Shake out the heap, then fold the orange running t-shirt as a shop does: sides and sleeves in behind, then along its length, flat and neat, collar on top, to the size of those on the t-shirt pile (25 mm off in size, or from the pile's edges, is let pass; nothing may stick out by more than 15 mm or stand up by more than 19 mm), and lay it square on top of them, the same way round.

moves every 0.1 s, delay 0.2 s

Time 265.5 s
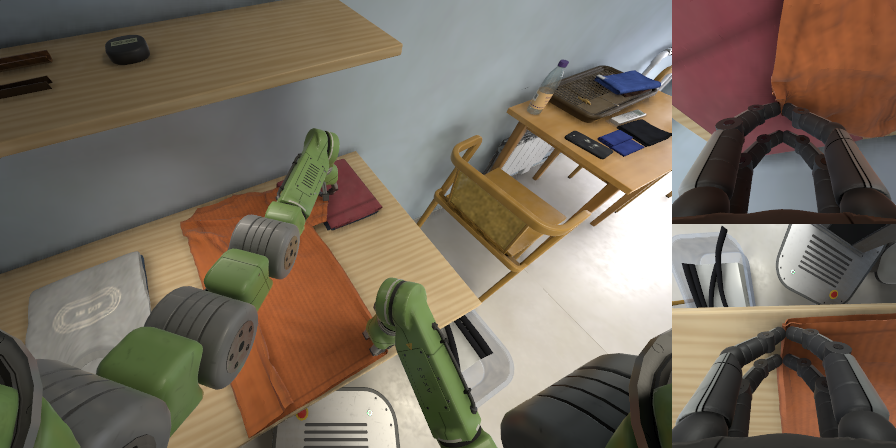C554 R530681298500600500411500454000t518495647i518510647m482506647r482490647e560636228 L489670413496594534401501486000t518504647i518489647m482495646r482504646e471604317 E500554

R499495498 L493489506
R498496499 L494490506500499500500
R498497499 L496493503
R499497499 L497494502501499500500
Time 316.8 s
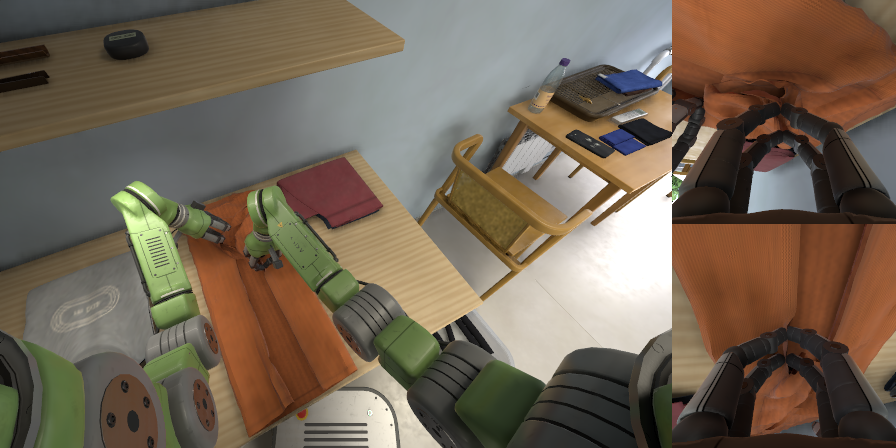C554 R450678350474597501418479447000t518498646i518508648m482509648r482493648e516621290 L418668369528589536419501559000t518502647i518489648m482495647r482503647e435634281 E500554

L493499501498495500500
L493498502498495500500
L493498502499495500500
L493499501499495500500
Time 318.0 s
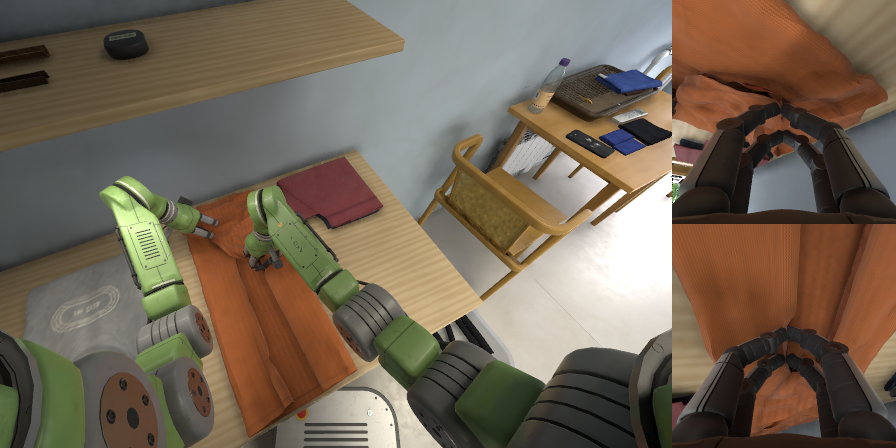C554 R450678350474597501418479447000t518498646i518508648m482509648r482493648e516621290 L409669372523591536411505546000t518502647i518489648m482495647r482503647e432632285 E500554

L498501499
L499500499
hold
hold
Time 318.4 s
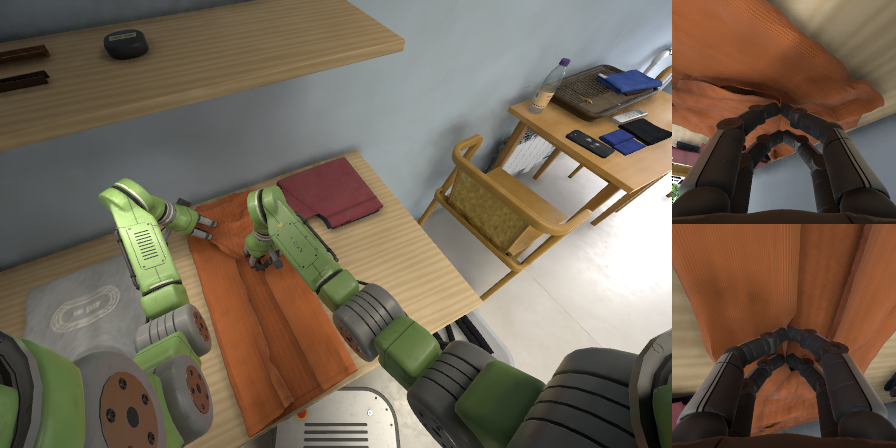C554 R450678350474597501418479447000t518498646i518508648m482509648r482493648e516621290 L407671372523590536411505546000t518502647i518489648m482495647r482503647e431632285 E500554

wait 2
L500499499
L498499499
L497499499
L496499499
L496499499
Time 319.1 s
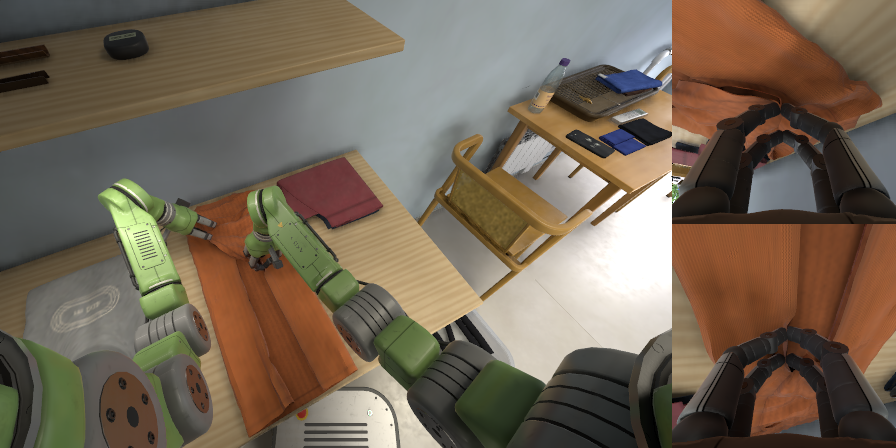C554 R450678350474597501418479447000t518498646i518508648m482509648r482493648e516621290 L407671372523590536411505546000t518502647i518489648m482495647r482503647e431631285 E500554

L497499499
L498500499
L498500499
L499500499
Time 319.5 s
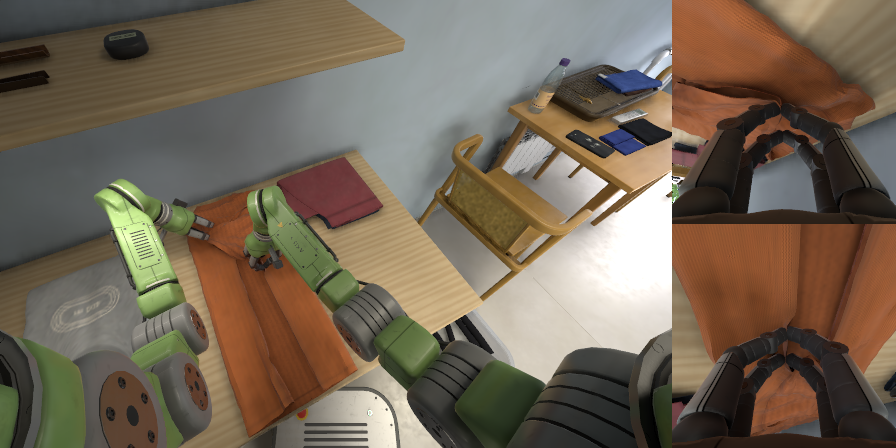C554 R450678350474597501418479447000t518498646i518508648m482509648r482493648e516621290 L405671372523590536411505546000t518502647i518489648m482495647r482503647e430631285 E500554

L499501499
L500503499
L500503499
L500503499
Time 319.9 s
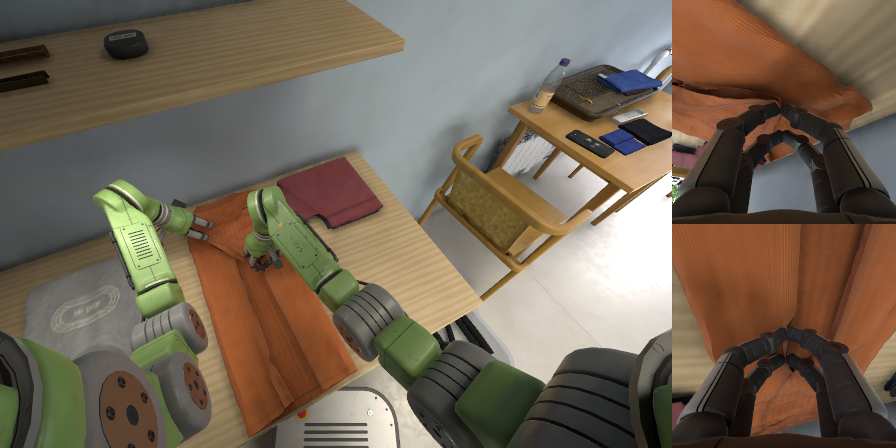C554 R450678350474597501418479447000t518498646i518508648m482509648r482494648e516621290 L404672372523590536411505546000t518502647i518489648m482495647r482503647e430631285 E500554

L500502499
L501501499
hold
hold
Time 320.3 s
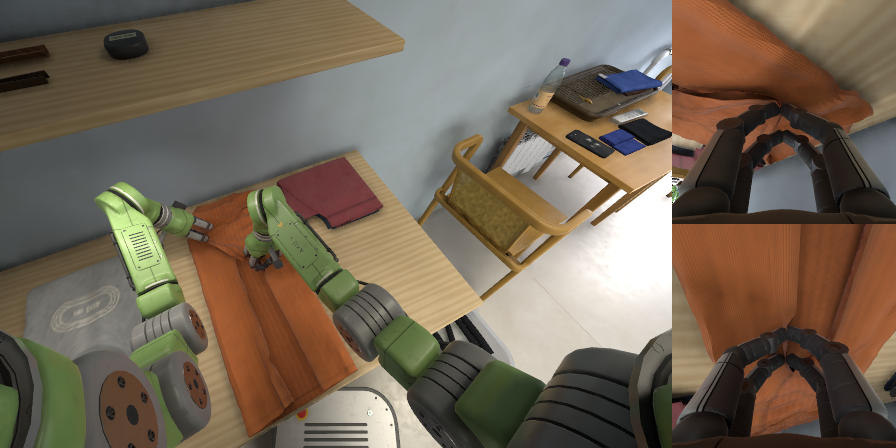C554 R450678350474597501418479447000t518498646i518508648m482509648r482494648e516621290 L404673372523590536411505546000t518502647i518489648m482495647r482503647e430631285 E500554

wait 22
Rt501531477i500453461m500452460r500549458 Lt501467475i500549461m500544463r500455461
Rt500516488i500469479m500468478r500532477 Lt501483487i500533478m500527480r500472479
Rt500493498i500497495m500496494r500502494 Lt500507497i500505494m500499496r500502495
Rt500482501i500512499m500511498r500486498 Lt500519500i500490498m500484500r500518499
Rt501481502i500515500m500513500r500484500 Lt500520501i500487500m500484501
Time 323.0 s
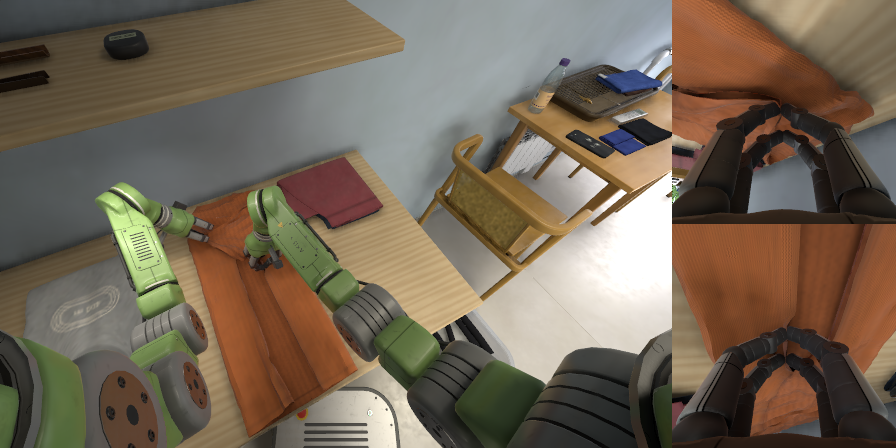C554 R450678350474597501418479447000t518496645i518508647m482509647r482493647e516621290 L404674372523590536411505546000t518504645i518490647m482494645r482504646e430631285 E500554

Rt501484502i500515501m500515501r500484501 Lt500516502i500485502
Rt500495501i500507501m500506501r500493501 Lt500505500i500493501
Ri500501500r500499500 Lt500499500i500498500
Rt500502500 Lt501500500m500501500
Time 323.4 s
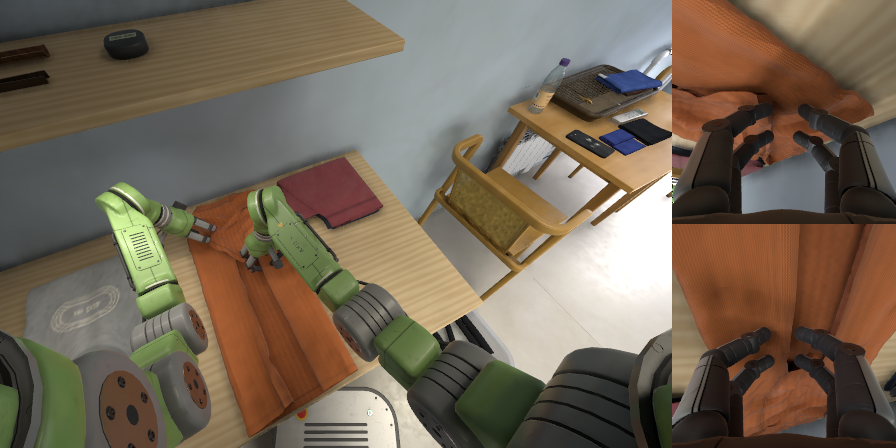C554 R450678350474597501418479447030t519477647i518522646m482522646r482478646e516621290 L404674372523590536411505546031t518524647i518477646m482479646r482521646e430631285 E500554

Rm500499500 Lt500496499i500506498m500506498r500494498
Rt500501500 Lt500493498i500512497m500512497r500488497
Lt500491497i500513496m500513496r500487496
Lt500495499i500508498m500507498r500493498
Lt500505502i500492503m500490503r500510503
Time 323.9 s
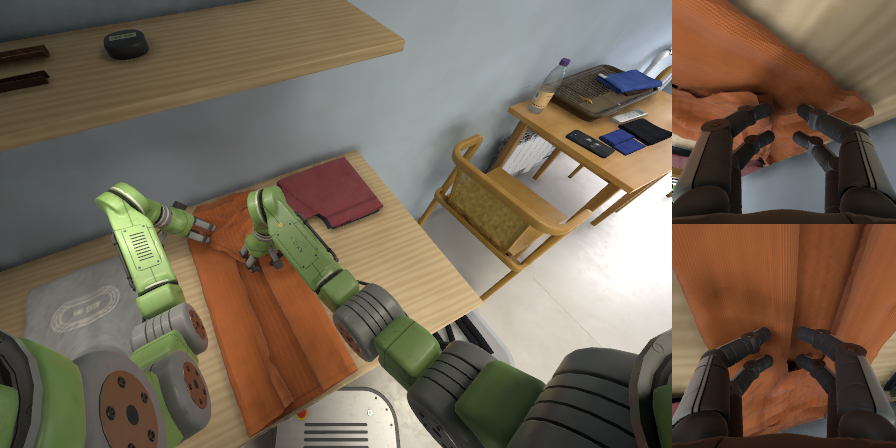C554 R450678350474597501418479447027t518479647i518521646m482522647r482479646e516621290 L404674372523590536411505546018t518518645i518484644m482486645r482514644e430631285 E500554

hold
R501497499e500494501 L500497499i500490503e499493501
R501494499 L500494499
R501490499 L499489500t500501500
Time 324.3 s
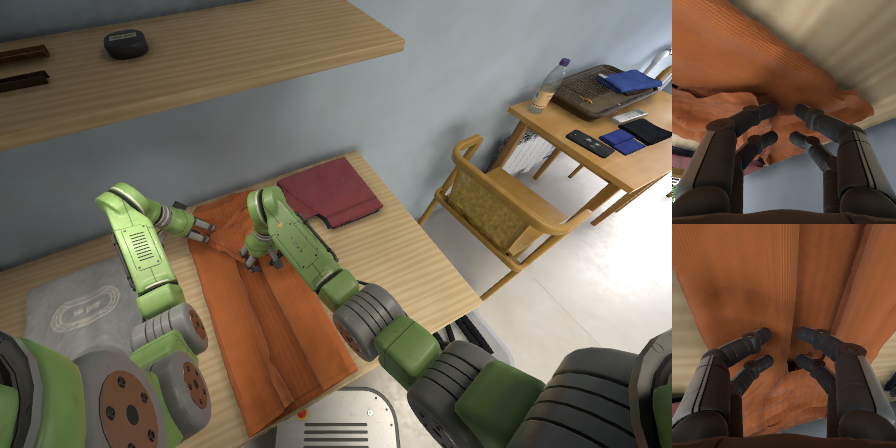C554 R450678350474597501418479447027t518479647i518521646m482521647r482479646e516620290 L404674372523590536411505546024t518521646i518481646m482481646r482519646e430631285 E500554

R501487498 L498486499
R501482499 L498482500
R501482499 L499483499499499500500
R503484498500500498500 L500485499498497501500
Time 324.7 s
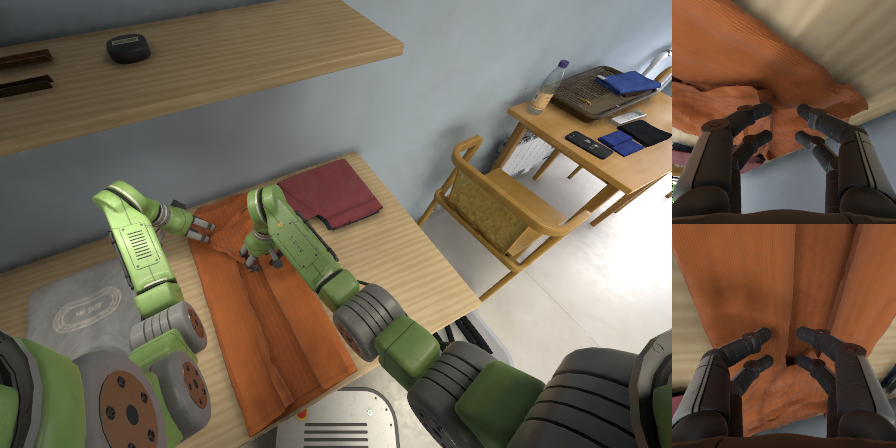C554 R450675350474597501418479447027t518479647i518521646m482521647r482479646e516620290 L403671372523590536411504546027t518522646i518478647m482478647r482522647e429630286 E500554

R505485497500501497500 L502488499497496501500
R507486496500501497500 L504490498497495500500
R510486494500501497500 L504490497497495500500
R513487492500501496500 L505491496496495501500
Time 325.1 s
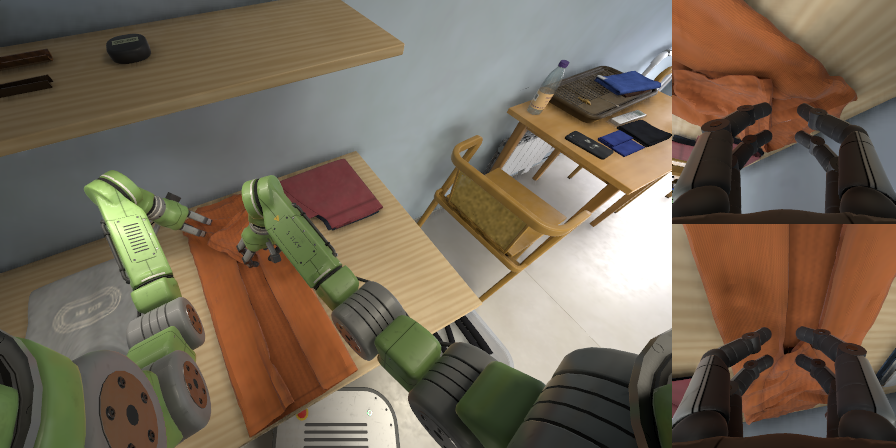C554 R451668349477597502417481448026t518479647i518521646m482521647r482479646e516618290 L403665372521592534409505542028t518522646i518478647m482478647r482522647e429629287 E500554

R516488491501501496500 L507491496496495501500
R518489490501500497500 L508492495496495500500
R521490489500500497500 L508493495497495500500
R523491488500501496500 L509494494497495501500
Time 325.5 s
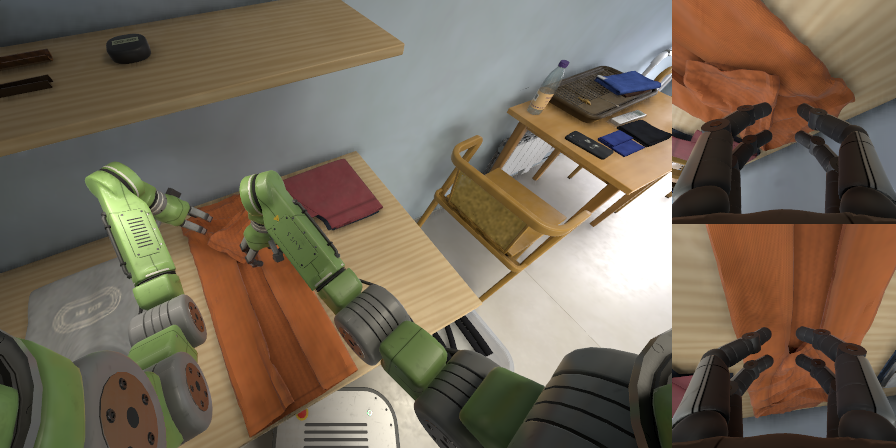C554 R457663346482598503416486448026t518479647i518521646m482521647r482479646e519619287 L405662371518594530406507534028t518522646i518478647m482478647r482522647e430628288 E500554

R525493486500501496500 L511495493496495501500
R526495486500501496500 L512495493497495500500
R525496487500501497500 L512497493497496500500
R522498488500500497500 L510498494497497501500
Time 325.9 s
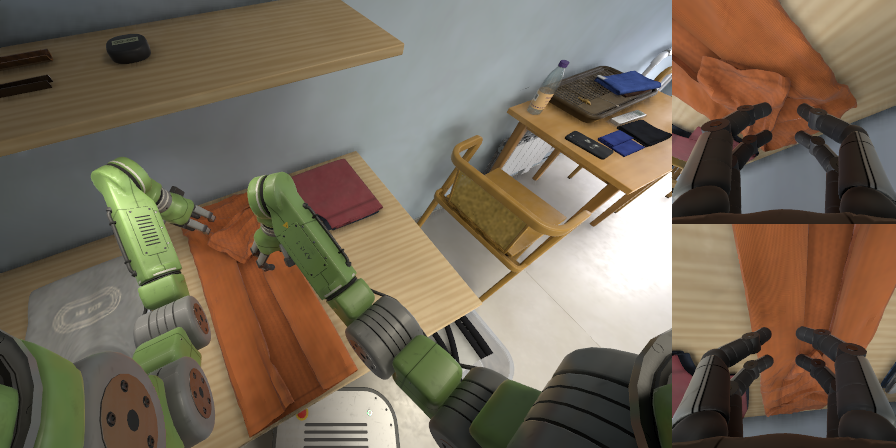C554 R467660341486599504414490449026t518479647i518521646m482521647r482479646e524620281 L408660368515595527404507527028t518522646i518478647m482478647r482522647e433628287 E500554

R517499491 L508498496498498500500
R511499494500500498500 L506499497499498500500
R505500497 L503499498
hold
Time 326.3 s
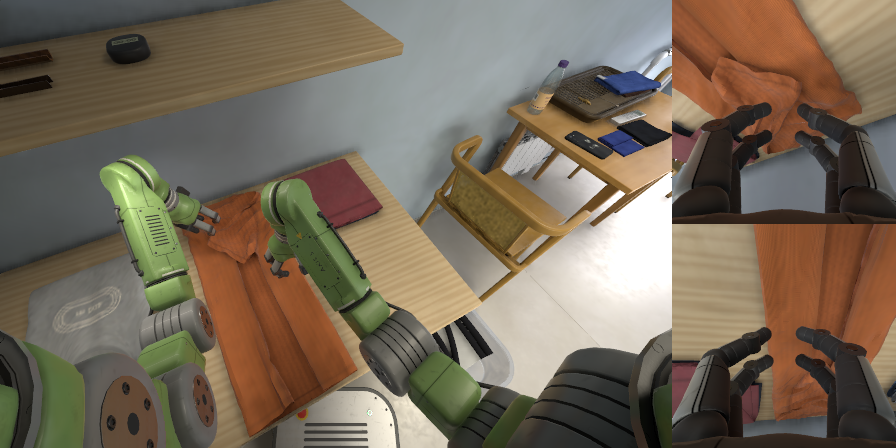C554 R475659337489599504414493449026t518479647i518521646m482521647r482479646e528621278 L412659367514596525403508522028t518522646i518478647m482478647r482522647e434629287 E500554

hold
R501499499
R503499499500499500500 L503499498500501500500
R508499497500497500500 L508499496499503501500
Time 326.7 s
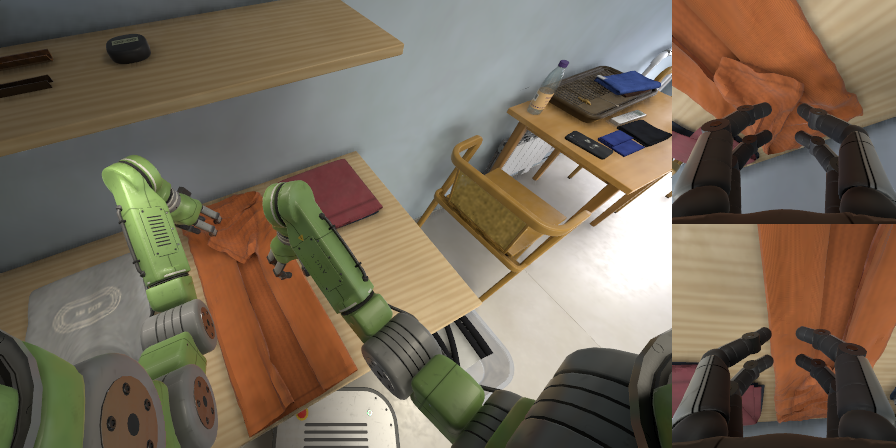C554 R475659337490599504414494450026t518479647i518521646m482521647r482479646e528621277 L412659366513596524403508522028t518522646i518478647m482478647r482522647e435629287 E500554

R514498496500494499500 L515499493498505503500
R520498494500491498500 L523499490498506504500
R526498493500488498500 L530499488498508505500
R530498491500486498500 L534499486497510506500
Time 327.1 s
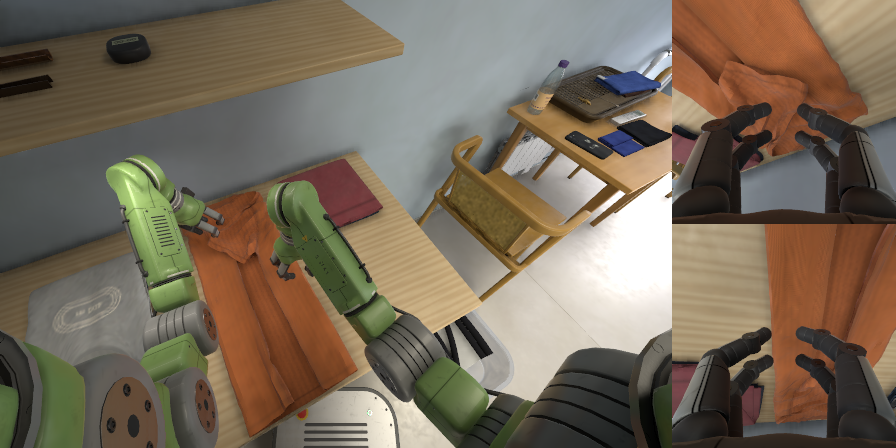C554 R479659336491600504417495444026t518479647i518521646m482521647r482479646e531621275 L416659364512597522404506526028t518522646i518478647m482478647r482522647e438629285 E500554

R531498492500485498500 L535499486496511506500
R528498492500486498500 L532499487496510505500
R524499494500489498500 L526500490497508504500
R517499495500492498500 L520500492498506503500
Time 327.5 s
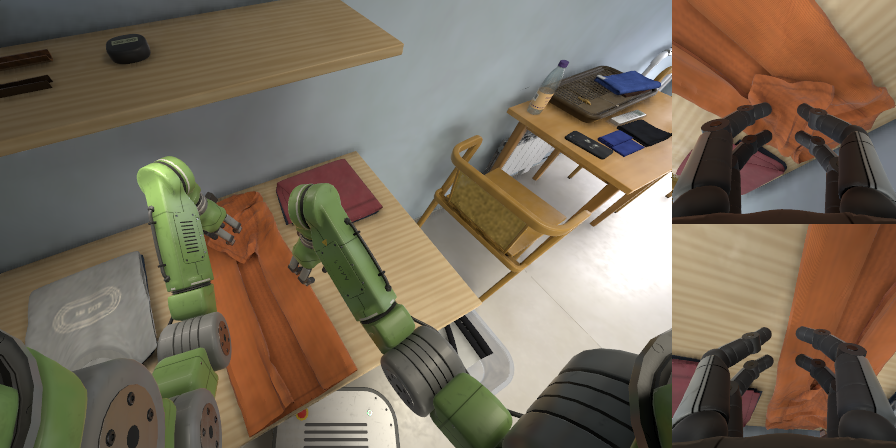C554 R491658333493600502430496428026t518479647i518521646m482521647r482479646e537620270 L430659359506598517408499540028t518522646i518478647m482478647r482522647e444630281 E500554

R511499497500495498500 L513499495499504502500
R505499498500497499500 L506499497
hold
hold
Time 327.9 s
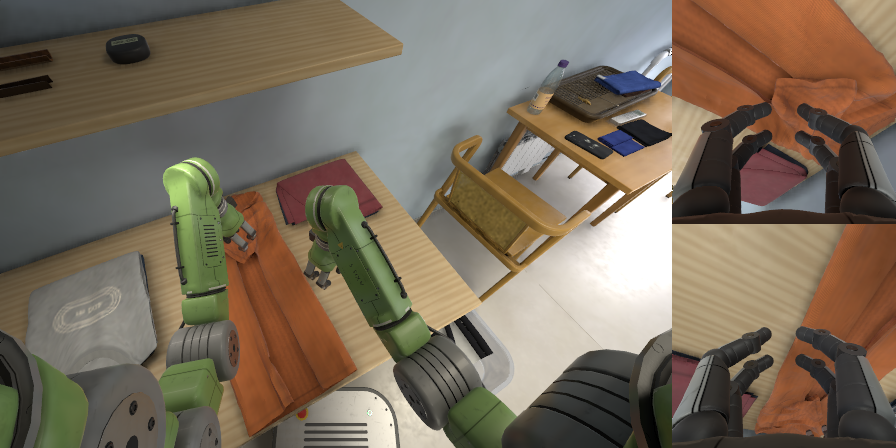C554 R497658331495600502438498421026t518479647i518521646m482521647r482479646e539619268 L437659357503599514412496547028t518522646i518478647m482478647r482522647e447630279 E500554

hold
hold
R500500499
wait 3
R503499497500499500500t500495500i500505500m500505500r500495500 L504499495499503501500t500505500i500495500m500495500r500505500
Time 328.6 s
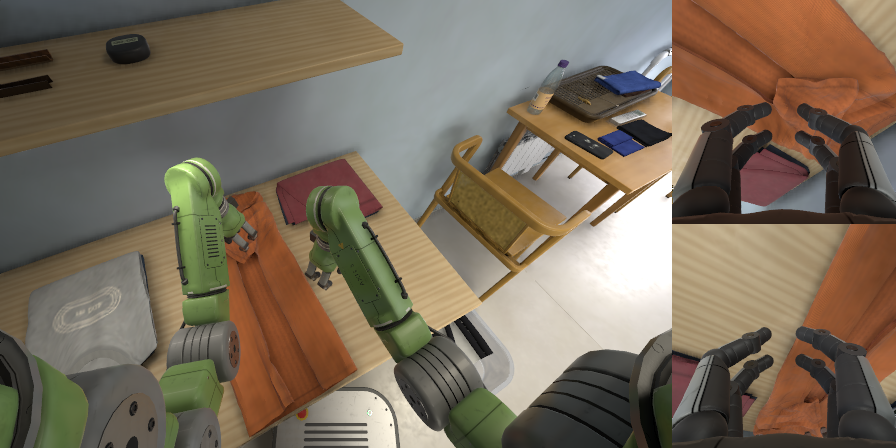C554 R497658331495600501439498421026t518479647i518521646m482521647r482479646e539619268 L437659356503599514412497547028t518522646i518478647m482478647r482522647e447630279 E500554

R506499495500497500500t500494500i500506500r500494500 L508499490499506501500
R510499491500494499500m500505500 L514498484499509501500
R514500488500492499500 L519498480499512501500
R516499486500491499500 L523498475499515501500
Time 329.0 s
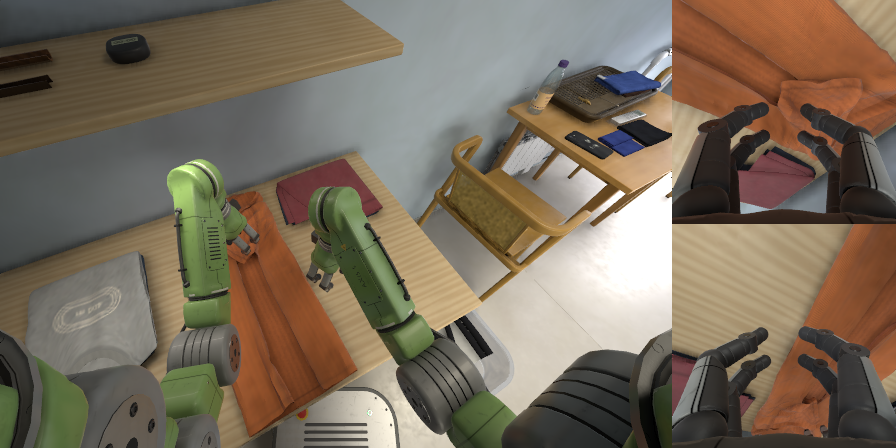C554 R500658329495600501442498418037t518474647i518526646m482526647r482474646e541619266 L440659353503599512416496554036t518526646i518474647m482474647r482526647e449629276 E500554

R518499485500490499500 L525498472498517501500
R519499484500489499500 L525498471498517502500
R519499484500489499500 L526498471498518502500
R518499484500489499500 L526498471498518501500
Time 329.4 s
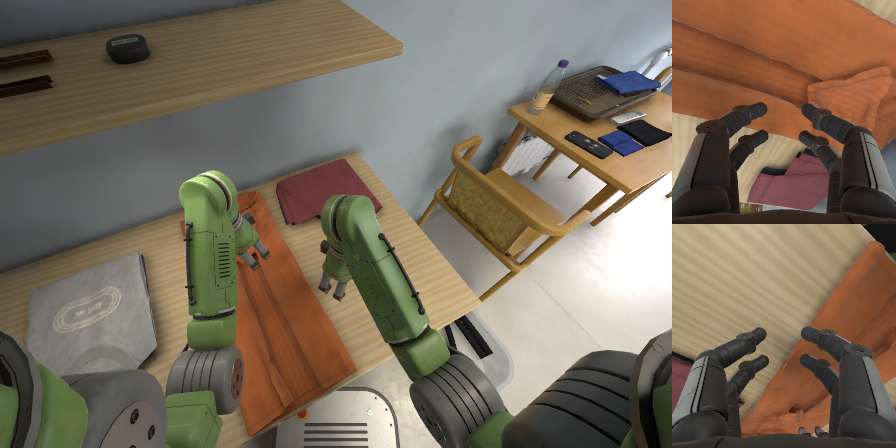C554 R507658324496600501455499411038t518473647i518527646m482527647r482473646e545618259 L450659342504599510430496572037t518527646i518473647m482473647r482527647e452629266 E500554

R518499484500489499500 L526498472497518501500
R518499484500489499500 L526499472497518502500
R518499485500490499500e509501484 L526499471498518502500
R518499485500490498500e508503485 L525499471498517501500
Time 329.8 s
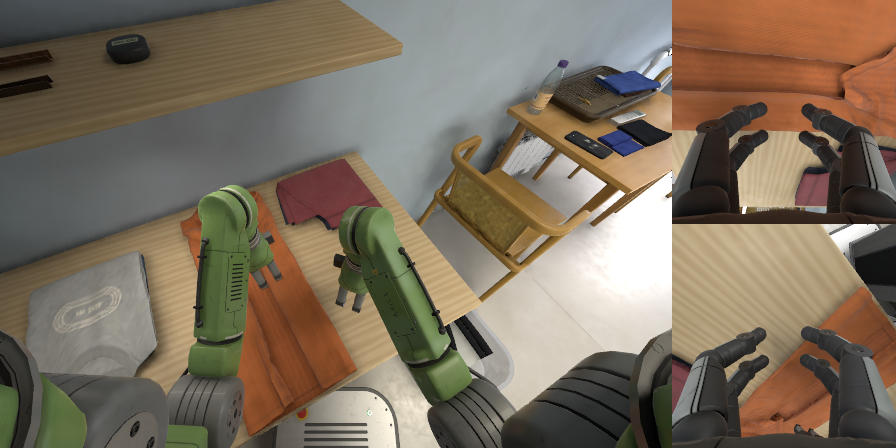C554 R514657318497600501470500405038t518473647i518527646m482527647r482473646e550617251 L461658330503600506452496588037t518527646i518473647m482473647r482527647e453626256 E500554

R518499484500489498500e508503484 L525498471498517501500
R518500484500489499500e508501483 L526498471498518501500
R517500484499489499500 L525499471497518501500
R516499485499490499500e506501485 L523499474497516501500
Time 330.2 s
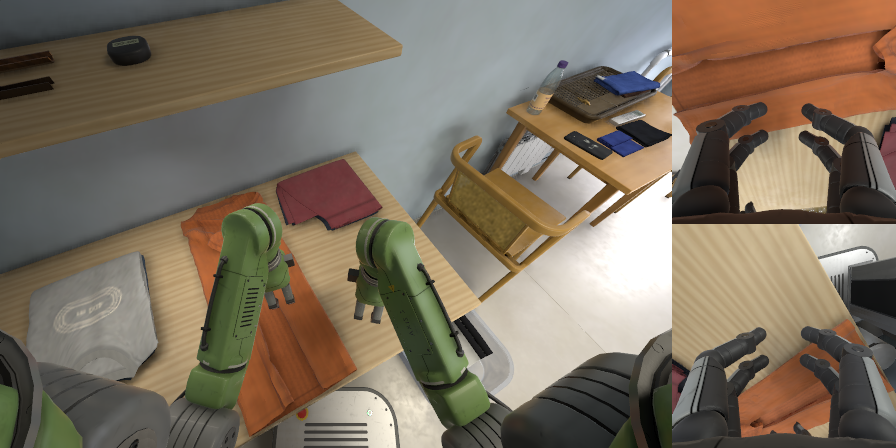C554 R522658311498600501485500401038t518473647i518527646m482527647r482473646e553619244 L472658318501600503477497597037t518527646i518473647m482473647r482527647e452624247 E500554

R514499487500492499500 L520499478498513501500
R510500491500494499500 L515499483499510500500
R507500494500496499500 L510499488499507500500
R504500497500498499500 L505499494499504500500
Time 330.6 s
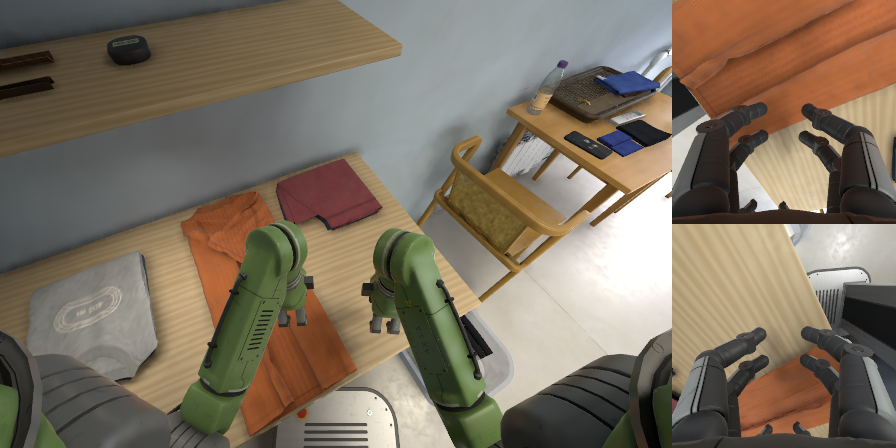C554 R528657306499600500498500400038t518473647i518527646m482527647r482473646e555619238 L480657309500600500496500600037t518527646i518473647m482473647r482527647e450622243 E500554

hold
L500500499
hold
hold
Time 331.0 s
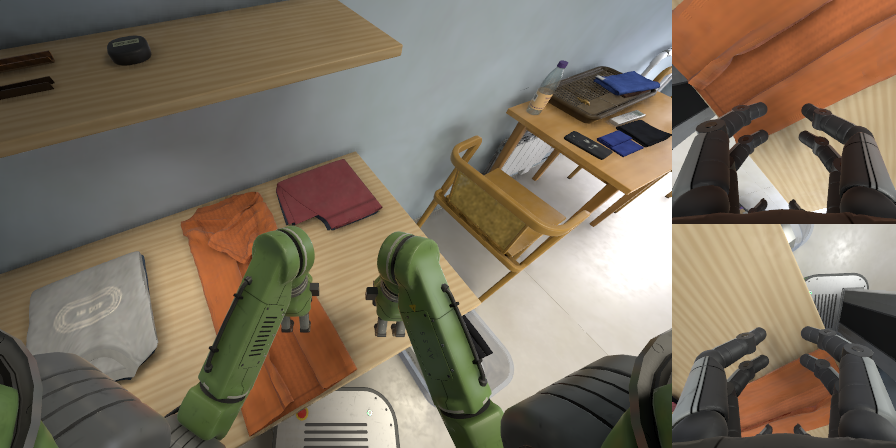C554 R529657306500600500499500400038t518473647i518527646m482527647r482473646e556618237 L481657307500600500500500600037t518527646i518473647m482473647r482527647e450621243 E500554

hold
L500500500
hold
L500501500
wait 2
L500499500
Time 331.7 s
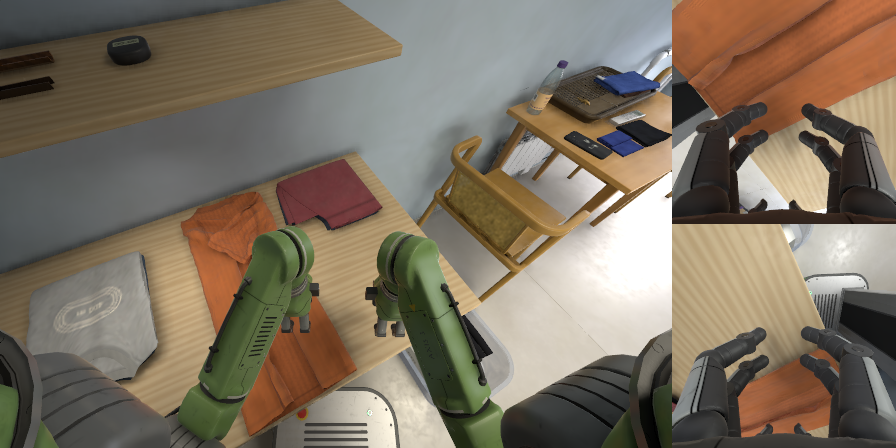C554 R529657306500600500499500400038t518473647i518527646m482527647r482473646e556618237 L481658307500600499500501600037t518527646i518473647m482473647r482527647e450622243 E500554

B500500505
B499498517
B497496534
B495494550
B494492561
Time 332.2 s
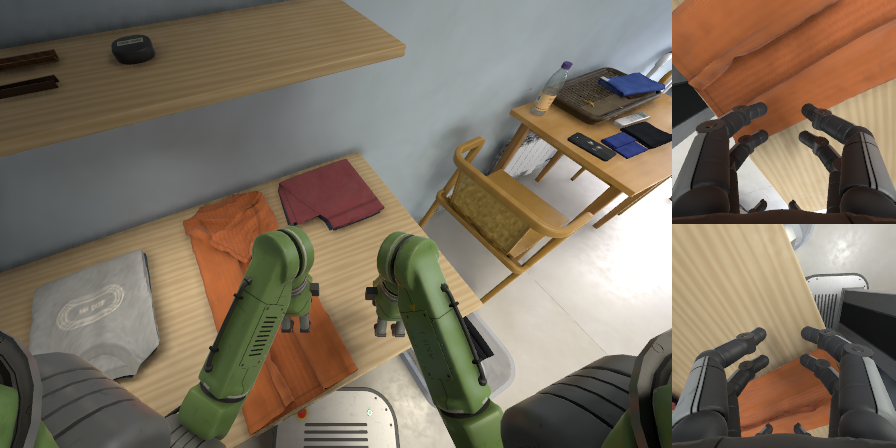C554 R529657305500600500499500400038t518473647i518527646m482527647r482473646e556618238 L481658307500600499500501600037t518527646i518473647m482473647r482527647e450621242 E500554

B494491567
B494492567
B495493561
B496494550
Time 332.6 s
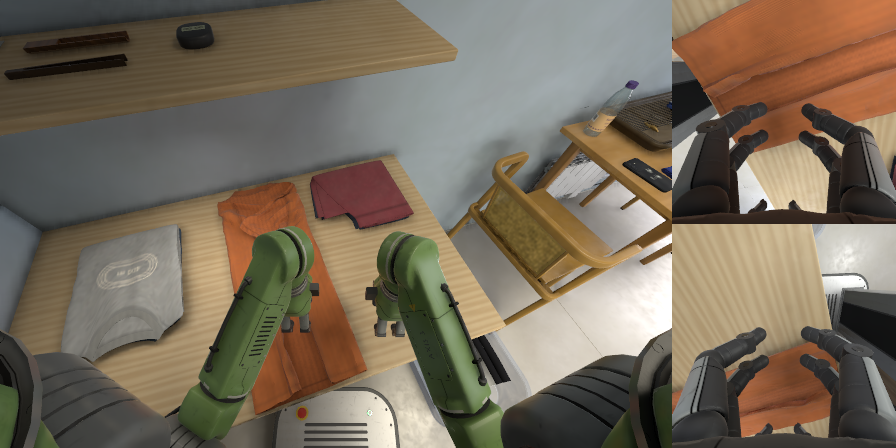C554 R529657306500600500499500400038t518473647i518527646m482527647r482473646e556618239 L481657307500600499500501600037t518527646i518473647m482473647r482527647e450621242 E500554

B497496535
B498498517
B492499511
B479500521
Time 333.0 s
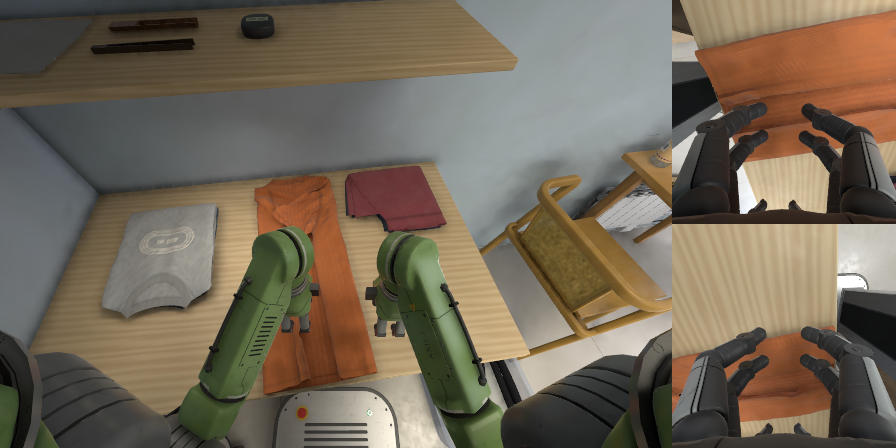C554 R529657306500600500499500400038t518473647i518527646m482527647r482473646e556618238 L481658307500600499500501600037t518527646i518473647m482473647r482527647e449621243 E500554

B464499537
B456498547
B455498547
B463499539
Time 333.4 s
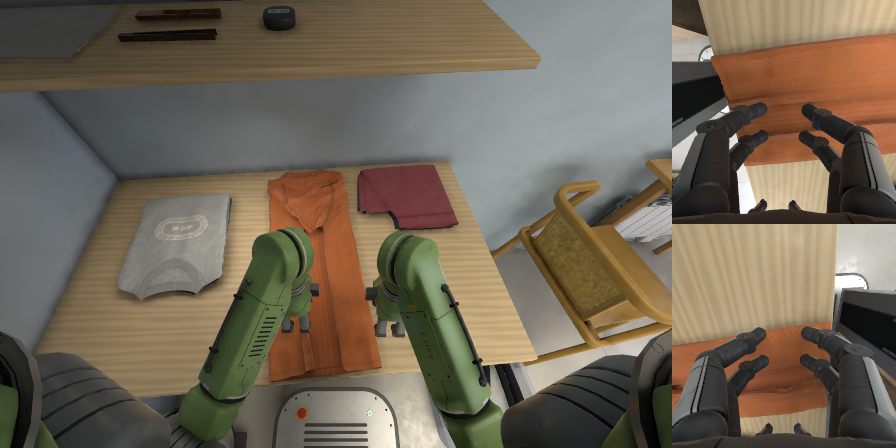C555 R529658304500600500499500400038t518473647i518527646m482527647r482473646e556618232 L481658306500600499500501600037t518527646i518473647m482473647r482527647e449621236 E500554

B478500523
hold
hold
hold
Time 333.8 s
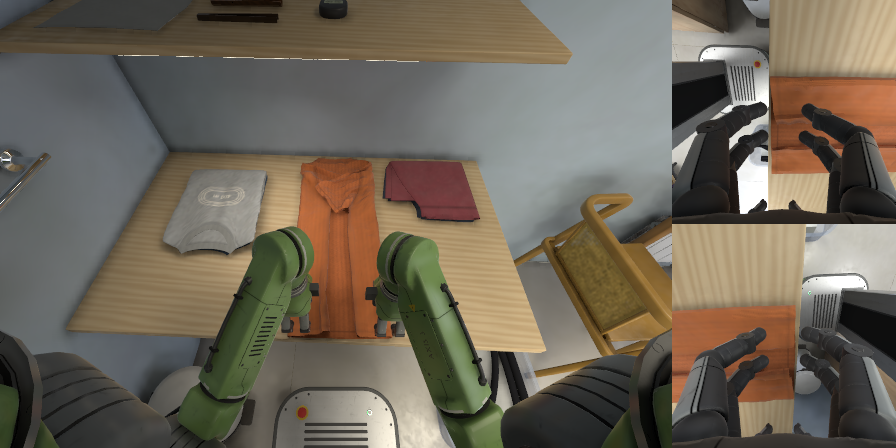C553 R529657308500600501499501400038t518473647i518527646m482527647r482473646e556619242 L481657309500600501500499600037t518527646i518473647m482473647r482527647e450622248 E500554

hold
hold
hold
hold
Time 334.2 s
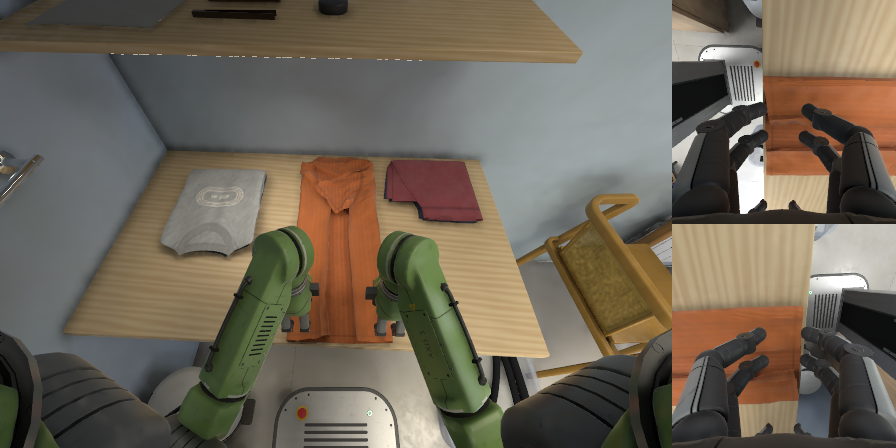C554 R529658305500600500499500400038t518473647i518527646m482527647r482473646e556618235 L481658307500600499500501600037t518527646i518473647m482473647r482527647e449621241 E500554

hold
hold
hold
hold
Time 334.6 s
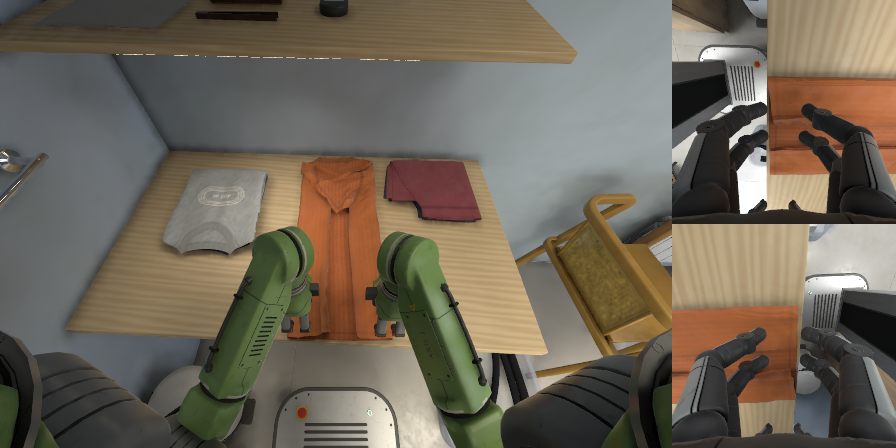C554 R529657306500600500499500400038t518473647i518527646m482527647r482473646e556618238 L481657308500600500500500600037t518527646i518473647m482473647r482527647e450621243 E500554

R500505498e500505500 L500505498e500505500
R500513498e500513500 L500513498e500513500
R500519499e500520500 L500519499e500520500
R500519501e500520500 L500519501e500520500
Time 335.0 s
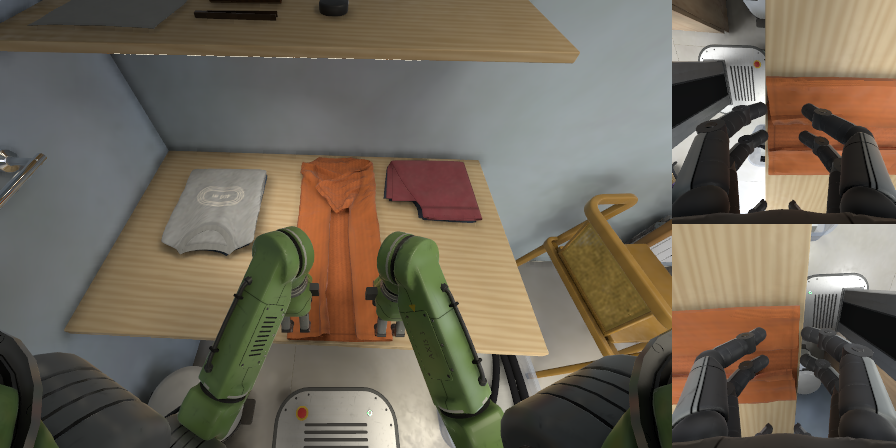C554 R529658305500600500499500400038t518473647i518527646m482527647r482473646e556619237 L481658307500600499500501600037t518527646i518473647m482473647r482527647e450623243 E500554

R500515501e500516500 L500515501e500516500
R500507500 L500507500
hold
hold
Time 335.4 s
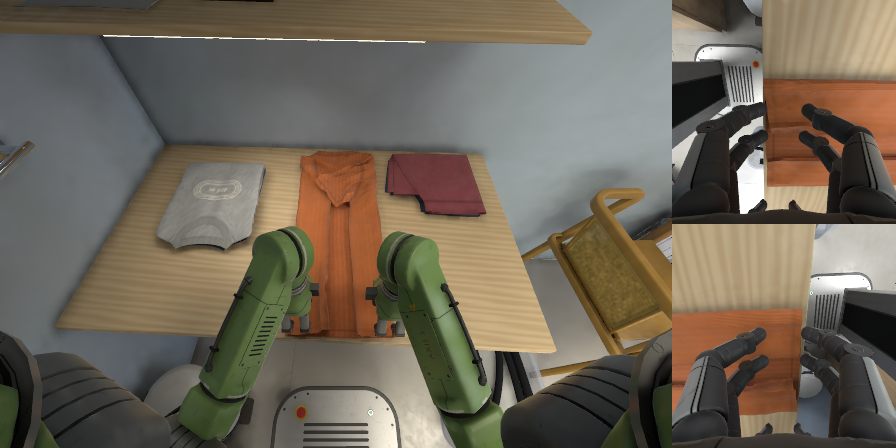C554 R529657306500600500499500400038t518473647i518527646m482527647r482473646e556618237 L481657307500600499500501600037t518527646i518473647m482473647r482527647e450621243 E500554

hold
hold
R500501499 L500501498
R499503498 L499503497
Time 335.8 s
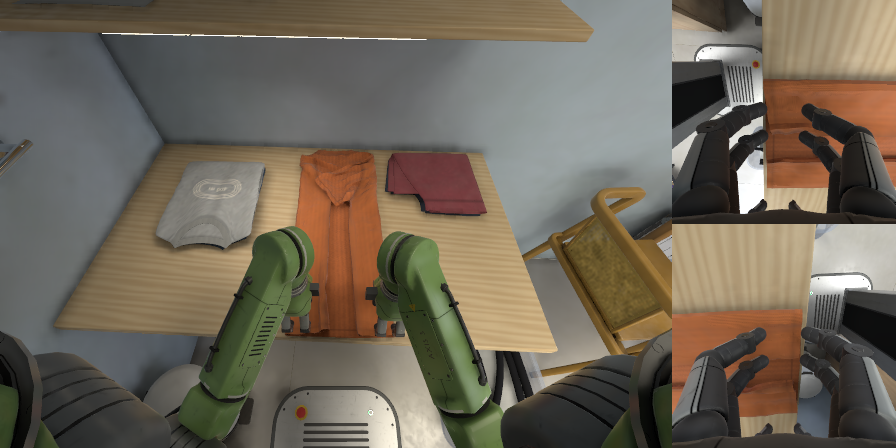C554 R529658306500600500499500400038t518473647i518527646m482527647r482473646e556618237 L481658307500600499500501600037t518527646i518473647m482473647r482527647e450621243 E500554

R499505497 L499505496
R499506496 L499506495e497501494
R499508495 L499507494
R499508496 L498509494
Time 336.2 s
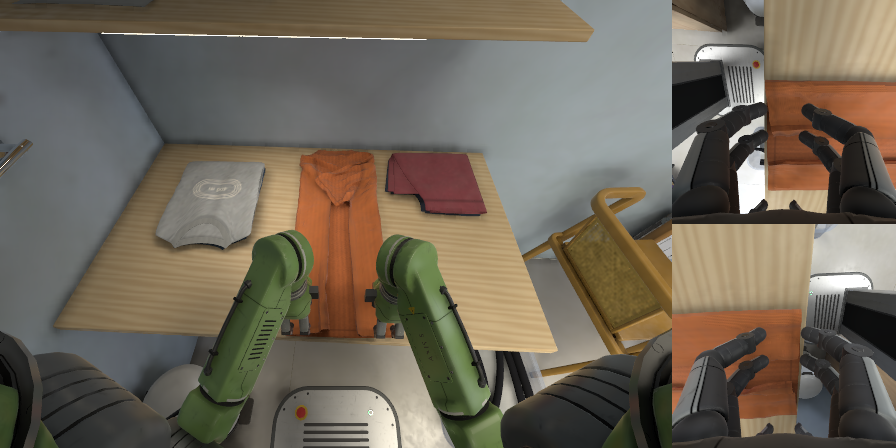C554 R529660305500600500499500400038t518473647i518527646m482527647r482473646e556620236 L481659306500600500500500600037t518527646i518473647m482473647r482527647e449622241 E500554

R499509496 L498509494
R499509496 L498509495
R499509496 L499509496
R499509497 L499510496
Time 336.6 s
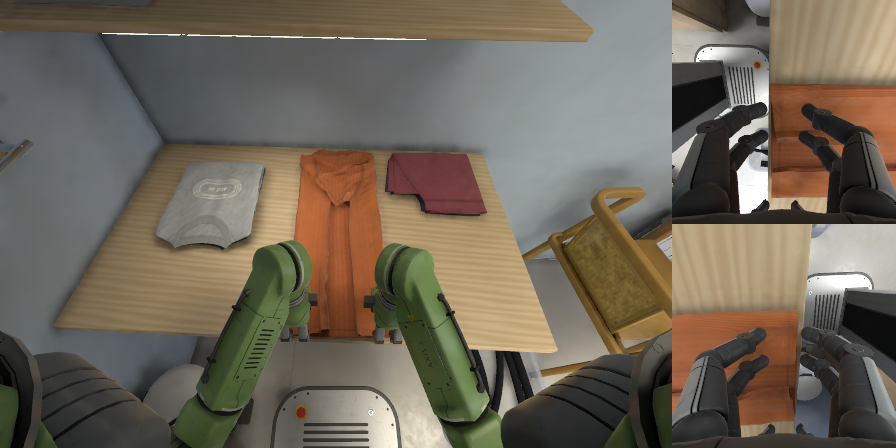C554 R528663303500600500499500400038t518473647i518527646m482527647r482473646e557622235 L480663304500600500500500600037t518527646i518473647m482473647r482527647e447625239 E500554

R499510498 L499510496
R499510498 L500510497
R500510498 L500509498
R500509499500499500500 L499510499
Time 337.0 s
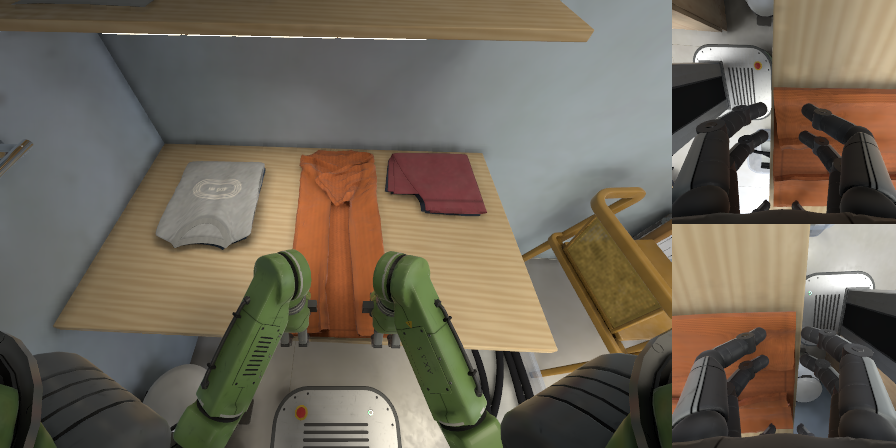C554 R528668302500600500499500400038t518473647i518527646m482527647r482473646e558624234 L480668302500600499500501600037t518527646i518473647m482473647r482527647e447627237 E500554

R500510500 L500510499
R500510499 L500510500501500499500
R500509499 L500509500
R500508500 L499508499500500500500
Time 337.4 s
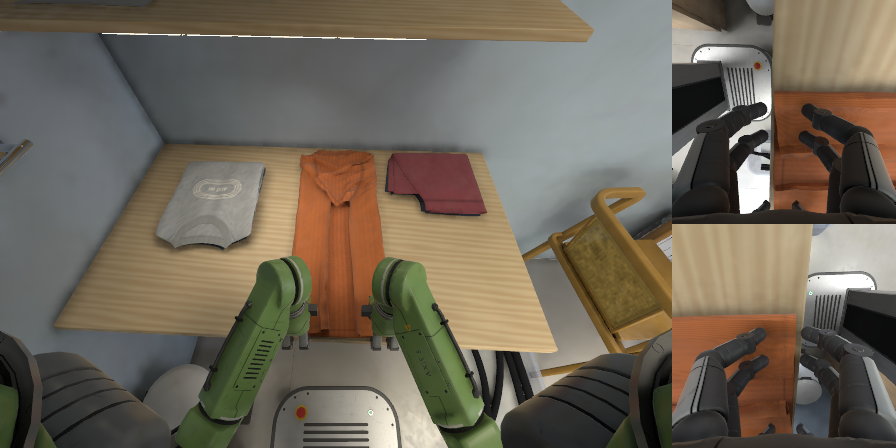C554 R528672302500600500500500400038t518473647i518527646m482527647r482473646e558627233 L480672302500600500500500600037t518527646i518473647m482473647r482527647e446630236 E500554

R500506500 L500505499
R500504499 L500504500
R500502499
hold
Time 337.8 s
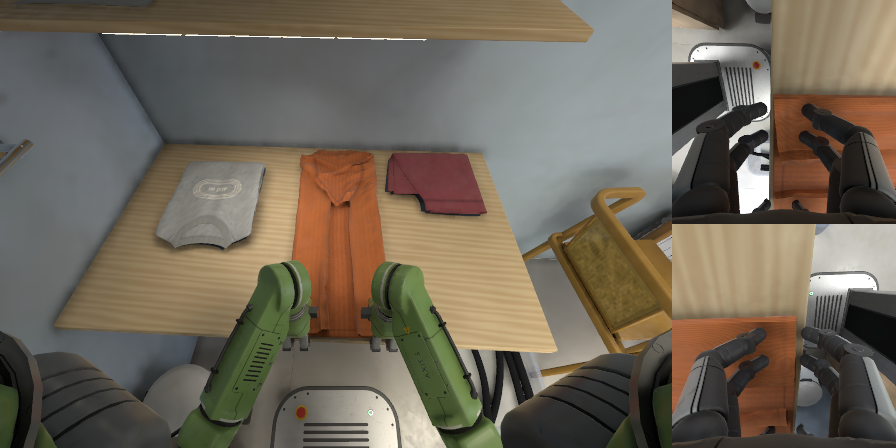C554 R528674302500600500500500400038t518473647i518527646m482527647r482473646e558628233 L480674302500600500500500600037t518527646i518473647m482473647r482527647e446631236 E500554

Lr500501500
hold
Rt500503500i500497500m500497500r500502501 Lt500498501i500503500m500503500r500498501
Rt500505500i500495500m500495500r500504500 Lt500496501i500505500m500506500r500496501
Rt500505500 Lt500495500i500505500r500496500
Rt500505500i500495500m500495500r500505500 Lt500494500i500505500m500506500r500495500
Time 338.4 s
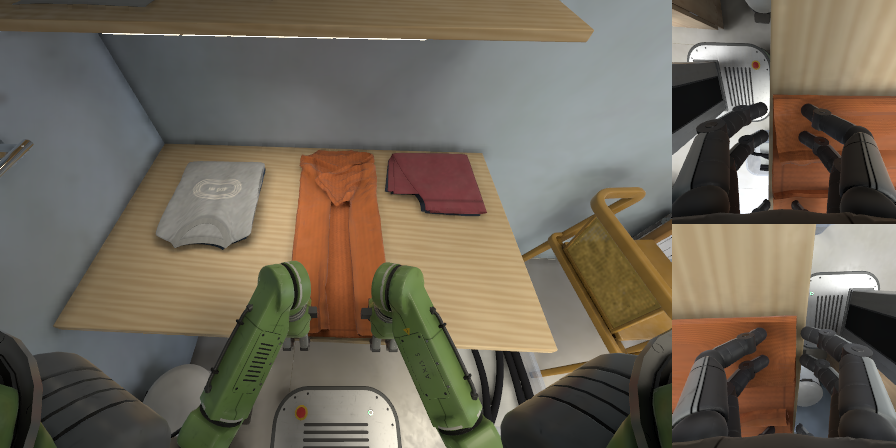C554 R528674302500600501500501400034t518475647i518525646m482525647r482474647e559628233 L480674302500600501500499600034t518525647i518475647m482475647r482525647e446631236 E500554

Rt500505500i500495500m500495500r500504500 Lt500494500i500505500m500506500r500494500
Rt500505500i500495500m500495500r500504500 Lt500494500i500505500m500506500
Rt500506500i500495500m500495500r500504500 L500502498t500494500i500505500m500506500r500495500
Rt500506500i500495500m500495500r500504500 Lt500494500i500505500m500506500r500495500
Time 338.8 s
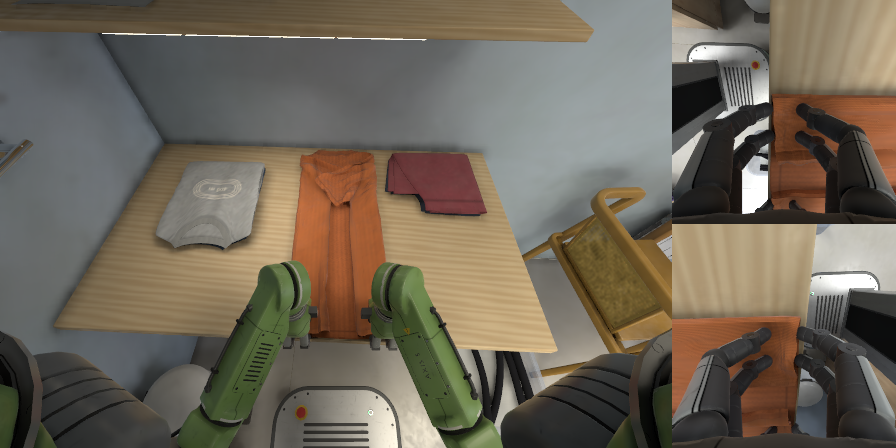C554 R528674302500600501500501400023t518480647i518519646m482519647r482478646e558628233 L480674303500600501500499600022t518519647i518481647m482482647r482520647e446631236 E500554

Rt500506500i500495500m500495500r500504500 Lt500494500i500506500m500506500r500494500
Rt500506500i500495500m500495500r500504501 Lt500493499i500506499m500507499
Rt500506500i500495500m500495500r500504501 Lt500493499i500506499m500507499r500494499
Rt500506499i500495500m500495500r500504500 Lt500493499i500506499m500507499r500494499
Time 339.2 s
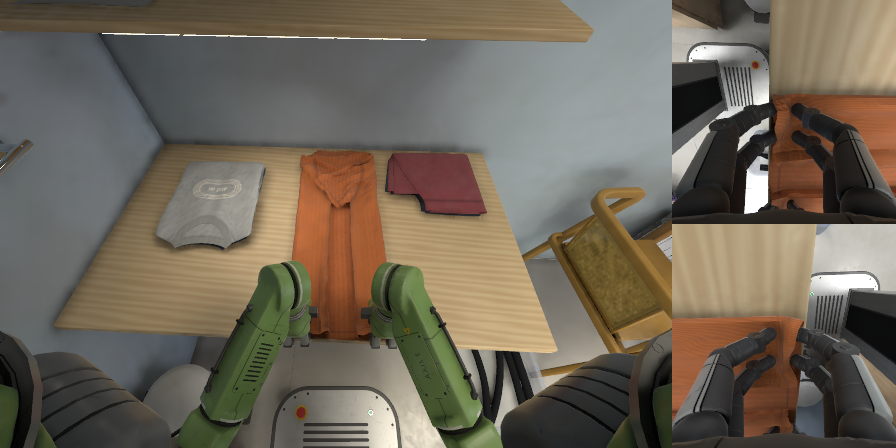C554 R528674302500600501500501400012t518486647i518514647m482514647r482483646e558628233 L480674302500600501500499600012t518514648i518486647m482487648r482516647e446631236 E500554

Rt500506499i500495500m500494500r500506500 Lt500499500i500506500m500507500r500494500
Rt500506500i500495500m500494500r500506500 Li500506499m500507499r500495500
Rt500506500i500494500m500494500 Lt500501499i500507499m500507499r500495500
Rt500501499i500493499m500493499r500506499 Li500507499m500508498r500494499
